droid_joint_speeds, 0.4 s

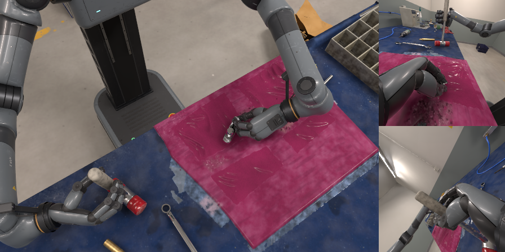R joints 29 46 5 69 135 -82 20, 603 -279 190, -35 93 14, 94 35 1, 31, tips 17 21 124, 26 69 125, 6 69 125, -14 68 121. L joints 65 38 -52 52 126 -90 -33, 584 110 33, -65 -24 -72, -34 94 -1, 0, tips 16 -38 123, 24 -52 124, 6 -52 123, -14 -43 56. Torso joints 631. Camera 873 -242 862, -38 24 -89, 54 84 0

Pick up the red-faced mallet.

[-0.17, 0.03, 0.00, 0.33, 0.01, 0.27, 0.10, 0.69, 0.001, 0.003, 0.000, 0.000, 0.000, 0.000, 0.000, 0.000, 0.000, 0.000, 0.000, 0.000, 0.00, 0.01, 0.00, 0.01, 0.00, 0.00, 0.00, 1.00, 0.003, 0.000, 0.000, 0.000, -0.003, 0.003, 0.000, 0.000, 0.000, 0.000, 0.000, 0.000, 0.000]
